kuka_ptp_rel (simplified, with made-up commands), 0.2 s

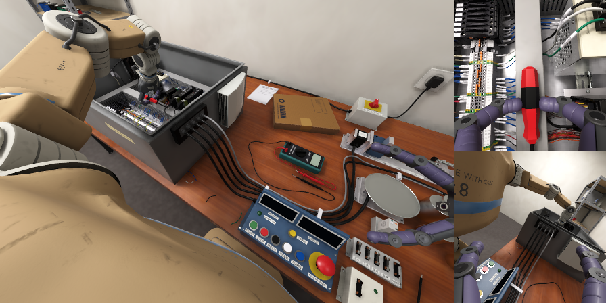R joints 48 45 -25 110 -67 45 121, 318 -110 1027, -26 96 -10, 87 28 41, 126, tips 0 -74 146, 0 74 147. L joints 108 51 -129 46 -74 0 -94, 422 688 840, 0 43 -90, 100 0 1, 18, tips 0 18 129, 0 -16 130. Torso joints 402. Camera 94 42 1264, 51 34 -79, 55 -84 0

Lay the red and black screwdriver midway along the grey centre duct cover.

L: PTP_REL {A1 0.07, A2 -0.04, A3 -0.04, A4 -0.12, A5 -0.06, A6 0.06, A7 -0.11}
L: GRIP(2.9)
L: SET_thumb({thumb_x 0.0, thumb_y -1.1, thumb_z 0.2})
L: SET_index({index_x 0.0, index_y 2.7, index_z -1.1})
